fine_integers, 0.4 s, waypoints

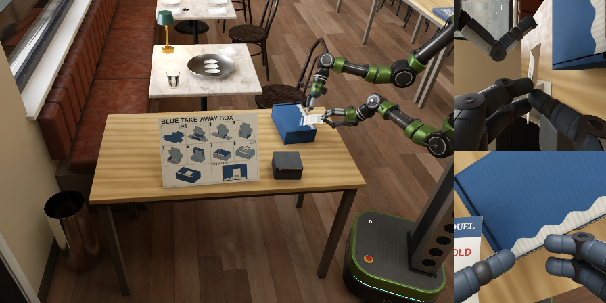R 629 -100 154, 15 5 -99, 10 -99 -4, 25, tips 0 -22 130, 12 21 131, -12 20 131. L 543 -19 173, 97 10 -22, -22 -3 -97, 0, tips 0 6 144, 12 -6 146, -12 -5 146. Base. Camera 548 1494 1173, 22 -73 -65, -95 -32 3
62858,-9986,15363,-30839,-1442,-2354,2530,0,-2191,12954,1151,2057,13086,-1151,2041,13067,54335,-1922,17264,-14326,12834,-10239,0,0,647,14412,1151,-566,14593,-1152,-502,14616,0,0,0

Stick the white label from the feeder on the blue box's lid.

62968,-10063,15294,-30831,-1440,-2342,2556,0,-2158,12976,1152,2049,13116,-1152,2050,13117,54470,-2006,17202,-14323,12843,-10217,0,0,-570,13806,1152,488,14042,-1152,760,14026,3533,-11552,1341
